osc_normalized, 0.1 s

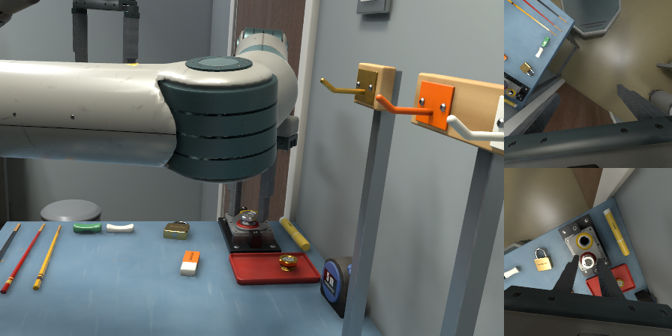R 547 -485 58, 0 0 -100, 18 -98 0, 40. L 564 -109 247, 0 0 -100, 0 100 0, 128. Camera -106 -894 340, 82 51 -26, 55 -83 8

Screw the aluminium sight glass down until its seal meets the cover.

[-0.004, 0.003, 0.000, 0.000, 0.002, 0.316, 0.38, 0.000, 0.000, 0.000, 0.000, 0.000, 0.000, -1.00]
